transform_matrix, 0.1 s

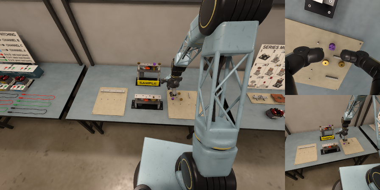R 619 94 1008, -1 1 -100, 93 36 0, 28, tips 0 -27 158, 30 123 158, 0 24 160, -30 124 157. Base. Camera 11 216 1791, 56 10 -82, 17 -99 0
matrix: -0.358 0.934 -0.008 0.619 0.934 0.358 0.014 0.094 0.016 -0.003 -1.000 1.008; gripper: 0.028; thumb: 0.000 -0.027 0.158; index: 0.030 0.123 0.158; middle: 0.000 0.024 0.160; ring: -0.030 0.124 0.157
base: 0.000 0.000 0.000

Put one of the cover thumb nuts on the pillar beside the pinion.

matrix: -0.422 0.906 -0.003 0.650 0.906 0.422 0.006 0.052 0.006 0.000 -1.000 0.991; gripper: 0.029; thumb: 0.000 -0.028 0.157; index: 0.030 0.124 0.158; middle: 0.000 0.022 0.159; ring: -0.030 0.124 0.156
